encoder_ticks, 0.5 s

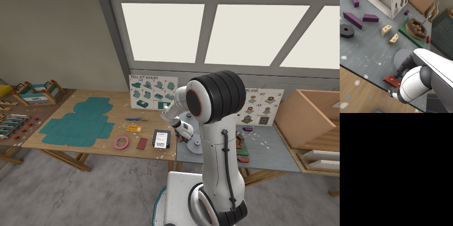R joints -28 24 124 -48 59 128, 459 112 25, 0 15 -99, -1 -99 -15, 17, tips 21 39 176, 21 92 177, 9 62 106, -14 57 93, -31 56 84. Torso joints 576. Base. Camera 18 164 799, 65 6 -76, 9 -100 0
1726,2324,3461,1502,2723,3504,17,21,39,176,21,92,177,9,62,106,-14,57,93,-31,56,84,576,0,0,2048

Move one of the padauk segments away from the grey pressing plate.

1726,2327,3461,1503,2717,3506,8,21,44,177,22,89,178,8,62,106,-14,57,93,-30,56,84,576,0,0,2048
